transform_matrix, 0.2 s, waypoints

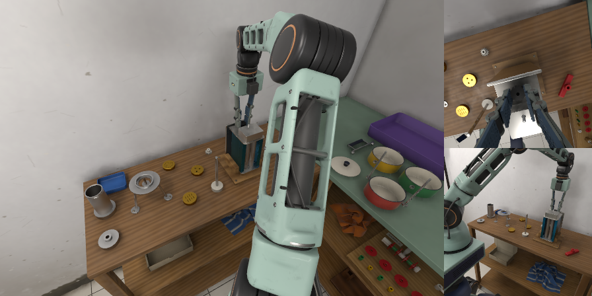R 542 -291 212, 1 0 -100, -3 -100 0, 25. Base. Camera -6 95 668, 66 -36 -66, -48 -88 0
matrix: 1.000 -0.028 0.006 0.542 -0.028 -1.000 0.004 -0.291 0.006 -0.004 -1.000 0.212; gripper: 0.025
base: 0.000 0.000 0.000

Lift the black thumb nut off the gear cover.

matrix: 1.000 -0.024 0.008 0.542 -0.025 -1.000 0.003 -0.291 0.007 -0.003 -1.000 0.205; gripper: 0.075
base: 0.000 0.001 0.000
